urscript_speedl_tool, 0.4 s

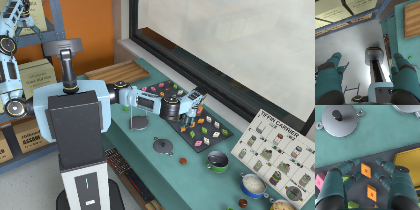R 228 1022 1113, -32 94 -11, -35 -1 94, 32, tips 19 -24 131, 19 24 131, -19 24 131, -19 -24 131. L -657 645 1309, 0 100 0, 94 0 35, 112, tips 19 66 131, 19 -66 131, -19 -66 131, -19 66 131. Base. Camera 1083, 5 62 78, 100 -8 0

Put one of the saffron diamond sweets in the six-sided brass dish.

speedl(in_tool([-0.001, 0.000, 0.001, 0.00, 0.00, 0.00]), a=5) # right
rq_move(181) # right
set_thumb([0.000, 0.000, 0.000]) # right
set_index([0.000, 0.000, 0.000]) # right
set_middle([0.000, 0.000, 0.000]) # right
set_ring([0.000, 0.000, 0.000]) # right
speedl(in_tool([0.000, 0.000, 0.000, 0.00, 0.00, 0.00]), a=5) # left
rq_move(0) # left
set_thumb([0.000, 0.000, 0.000]) # left
set_index([0.000, 0.000, 0.000]) # left
set_middle([0.000, 0.000, 0.000]) # left
set_ring([0.000, 0.000, 0.000]) # left
set_base([0.000, 0.000, 0.000])
